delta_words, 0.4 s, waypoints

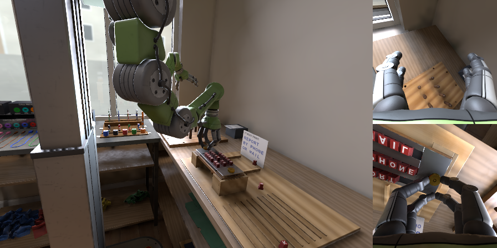R 124 324 776, 0 100 0, -71 0 71, 18, tips 18 -17 146, 18 17 146, -18 5 142, -18 -5 142. L 7 74 1281, 36 62 70, 93 -26 -25, 126, tips 18 74 147, 18 -74 147, -18 -74 147, -18 74 147. Base. Camera 425, 1 27 96, 100 -5 0

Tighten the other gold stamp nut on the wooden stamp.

R right 5 up 1 near 14 cw 51 close 14t500518493i500474488m500488493r500512493 L right 0 tipaway 0 B500500500
